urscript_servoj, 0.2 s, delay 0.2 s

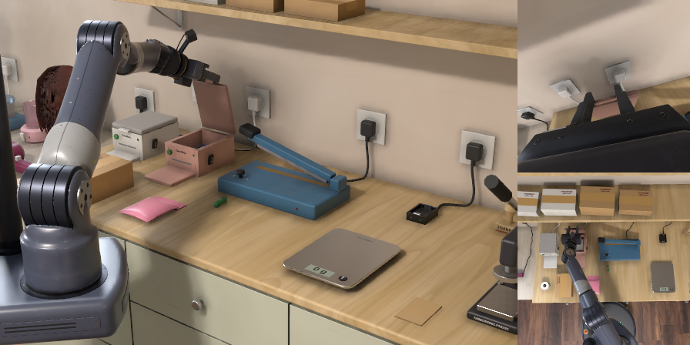R joints -72 59 43 -59 29 -111, 392 732 240, 64 63 -43, 70 -71 0, 40. Torso joints 532. Camera 267 -1417 823, 11 92 -37, 99 -12 -1
servoj([-1.2612, 1.0337, 0.7550, -1.0381, 0.5091, -1.9391])
rq_move(162)
set_torso([0.532])

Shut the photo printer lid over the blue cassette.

servoj([-1.3216, 0.9064, 1.0938, -1.3510, 0.4905, -1.5524])
rq_move(174)
